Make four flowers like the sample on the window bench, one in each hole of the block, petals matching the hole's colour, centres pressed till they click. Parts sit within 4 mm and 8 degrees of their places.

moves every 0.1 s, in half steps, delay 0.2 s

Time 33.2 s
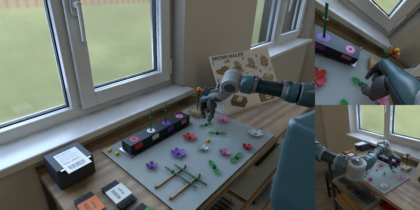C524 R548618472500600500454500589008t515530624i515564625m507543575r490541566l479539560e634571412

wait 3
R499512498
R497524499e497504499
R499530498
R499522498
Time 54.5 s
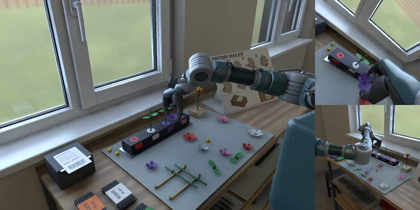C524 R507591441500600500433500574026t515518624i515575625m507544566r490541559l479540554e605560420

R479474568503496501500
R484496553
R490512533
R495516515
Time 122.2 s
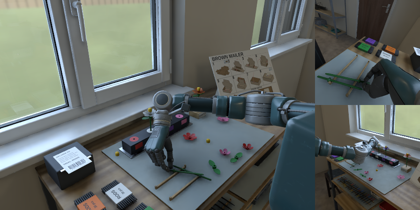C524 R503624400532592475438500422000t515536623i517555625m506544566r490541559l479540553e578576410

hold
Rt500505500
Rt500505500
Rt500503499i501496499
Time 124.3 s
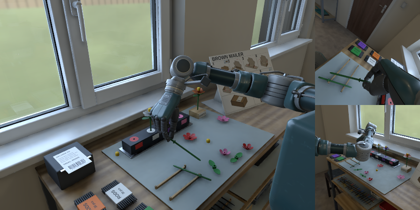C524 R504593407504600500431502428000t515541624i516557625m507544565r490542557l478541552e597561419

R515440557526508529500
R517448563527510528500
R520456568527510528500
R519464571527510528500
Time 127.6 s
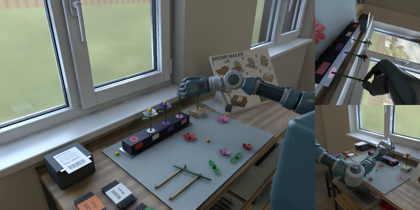C524 R519588474448541575415488448000t515541624i516557625m507544565r490542557l478541552e633580410

hold
R499514498
R499530498
R498538497
R498532497t501505498i500496499r500501500
R500518496t500502500i500499500r500501500
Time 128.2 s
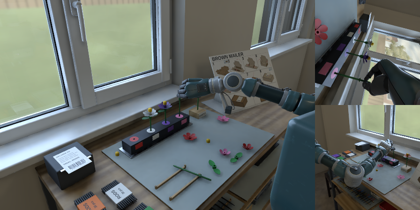C524 R519592474448541575415488448000t515541624i516557625m507544565r490542557l478541552e633583409

Rt500499500i500501500r500499500
Rt500498500r500499500
R499498498t500498500i500502500
Rt500498500i500502500
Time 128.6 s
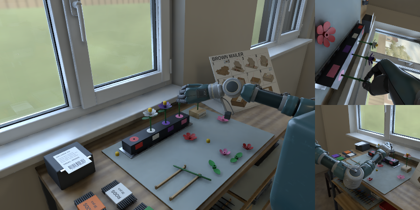C524 R519596474448541575415488448000t515539624i516558625m507544565r490541558l478541552e633584408

Rt500496500i499504500
Rt500494500m500500502r500500503l500498502
Rm500501504r500499504l501498503
Rm500500505l501499505
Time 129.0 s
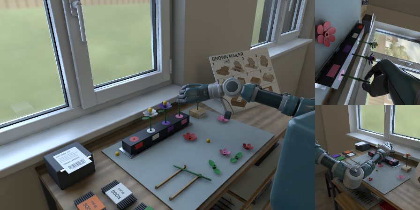C524 R519596474448541575415488448001t515536624i516561625m507544565r490541558l478541552e633584408

Rt500498500
Rr500500502l500500503
Rm499500502r500500502
Rr500500502l500500502
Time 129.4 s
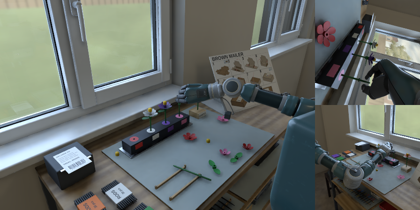C524 R519596474448541575415488448006t515532624i515562625m507544570r490540562l479540557e633584408

Rm500500502r500500502
R501498494m500500502r500500502l500500501
R506494487m500500502r500500502
R514486474t500498500i500502500
R526470455497502499500m500500501
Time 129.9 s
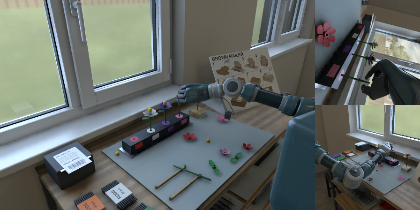C524 R520595473448541575415488448007t515532624i515562625m506544573r490540565l478539559e634584408

R535456440492502495500
R536450427484504489500
R530454421474506486500
R525468417469508484500
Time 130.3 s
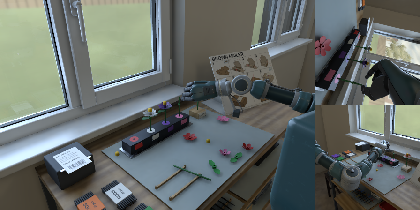C524 R526588462451547573414488450009t515530624i515564625m506544574r490540566l478539559e643578406

R523482417466508484500
R521494415465508482500
R520504413466506481500
R519512414466506481500
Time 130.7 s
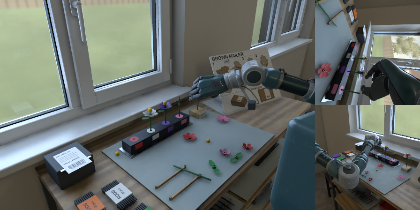C524 R532584445461567562410487458009t515530624i515564625m506544574r490540566l478539559e648572406

R518520417466508481500
R515526419468508483500
R514532422468506483500e503494501
R514538425466506484500
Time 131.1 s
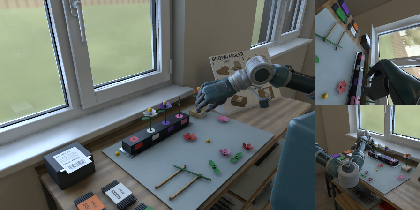C524 R536589427473585546407490465009t515530624i515564625m506544574r490540566l478539559e649571406

R513544428468508483500
R511552431466506481500
R509558440466506481500
R506562451469506484500
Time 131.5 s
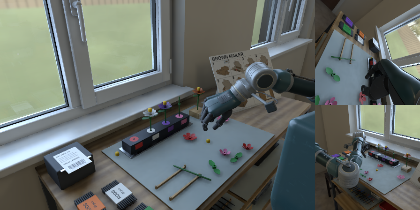C524 R539598412486596526404494471009t515530624i515564625m506544574r490540566l478539559e648572406

R506564461471506485500
R503558472478504488500
R501550483485504491500
R501538490490502495500
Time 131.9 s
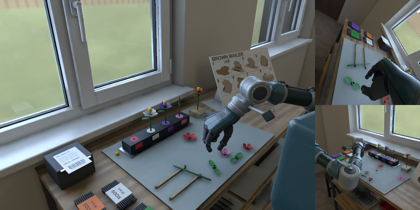C524 R541611403497600506403498476009t515530624i515564625m506544574r490540566l478539559e646576406

R500526493493502497500
R500514496
R499506498499500498500
hold
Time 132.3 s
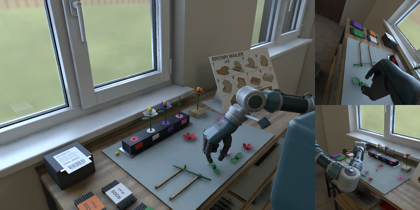C524 R542617401500600500402500478009t515530624i515564625m506544574r490540566l478539559e646579405

hold
R499510498
R496522498
R496528498
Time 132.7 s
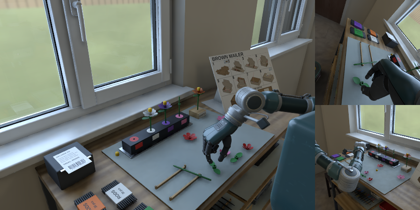C524 R542618402500600500403500477009t515530624i515564625m506544574r490540566l478539559e645579405

R499524498
R501514497
hold
hold
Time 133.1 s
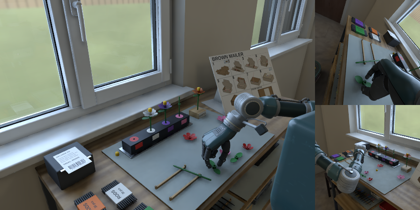C524 R541623402500600500403500477009t515530624i515564625m506544574r490540566l478539559e645581404

Rt500503500i500497500
Rt500505500i500495500
hold
Rt500504500i501495500
Rt500504500i501495500
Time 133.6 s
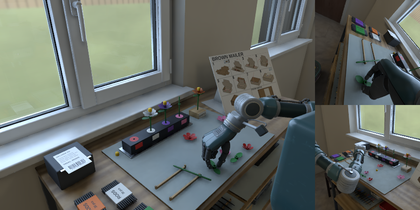C524 R541623402500600500403500477004t515533624i516560626m506544574r490540566l478539559e645581404

Rt500502499i500497499
Rt500503498i500496498m500499498r500500498l501500498
Rt501506498i501494498m500500497r500500497
Rl500500497
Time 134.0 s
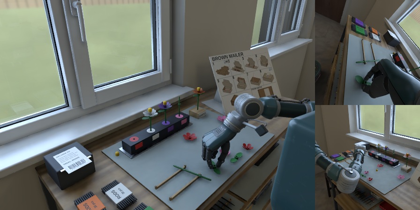C524 R541623402500600500403500477002t515534624i516558625m506544574r490540565l479539559e645581404

Rm500500497r500500497
hold
R499498498m500500497r500501498l500501498
R498486501501502502500
R496468505501506502500
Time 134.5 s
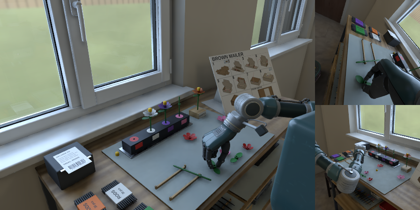C524 R541623402500600500403500477001t515534624i516558626m506544570r490540562l478539556e645581404

R492446522500514500500
R485428540500524500500
R478424562500532500500
R474428574500536500500
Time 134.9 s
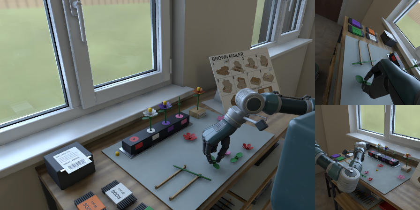C524 R540615405500600500401500484001t515534624i516558626m506544568r490541561l478540554e644578406

R470436583500538500500e466472524
R470442586502540499500e461472525
R469448589502540499500e454474525
R468452592502538499500r499501499
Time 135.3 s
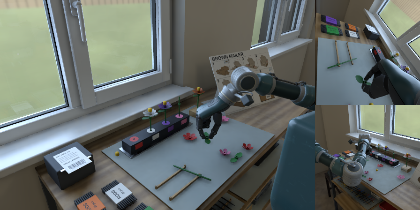C524 R535601422500600500401500510001t515534624i516558626m506544568r490541561l478540554e637572411

R468454594500538500500t501506499
R467456593501538502500
R466460595503538501500
R466466595503538501500
